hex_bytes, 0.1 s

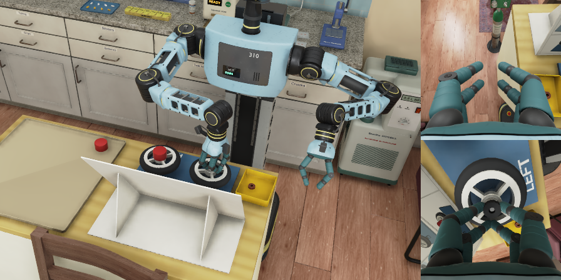R 54 1012 1063, -1 100 0, 68 0 73, 20, tips 19 -16 129, 19 20 130, -19 5 129, -19 -5 130. L 358 971 961, -21 76 -61, -95 0 32, 24, tips 19 20 130, 19 -21 131, -19 -20 131, -19 20 131. Base. Camera 1112, 3 64 76, 100 -4 0

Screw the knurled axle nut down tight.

8017EA8018027F390DF4A800800800800800800800800800800800800800800800800800800C8A800800800800800800800800800800800800800800800
